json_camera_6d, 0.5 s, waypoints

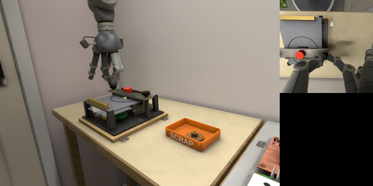R -108 -50 633, 7 97 25, -65 -14 74, 3, tips 0 -14 176, 30 120 161, 0 12 178, -30 116 164. Camera 1028, -7 -97 -25
{"arm": {"position": [-0.108, -0.050, 0.633], "rotation": [-0.755, 0.216, -0.619, -0.652, -0.143, 0.745], "gripper": 0.003, "thumb": [0.000, -0.014, 0.176], "index": [0.030, 0.120, 0.161], "middle": [0.000, 0.012, 0.178], "ring": [-0.030, 0.116, 0.164]}}

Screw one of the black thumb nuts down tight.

{"arm": {"position": [-0.104, -0.049, 0.634], "rotation": [-0.947, -0.008, 0.320, 0.311, -0.262, 0.913], "gripper": 0.000, "thumb": [0.000, -0.010, 0.174], "index": [0.030, 0.106, 0.171], "middle": [0.000, 0.003, 0.175], "ring": [-0.030, 0.110, 0.169]}}
